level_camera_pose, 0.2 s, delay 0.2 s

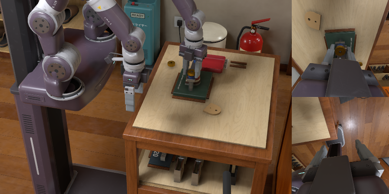R -45 968 1284, -1 100 0, -25 0 -97, 94. L 168 1047 1554, -1 100 0, -87 -1 49, 38. Base. Camera 1162, -1 60 80, 100 1 0
R489742571499600500475500403094 L542762639499600500413499549038 B500500500

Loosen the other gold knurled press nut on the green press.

L542762639499600500450500587021
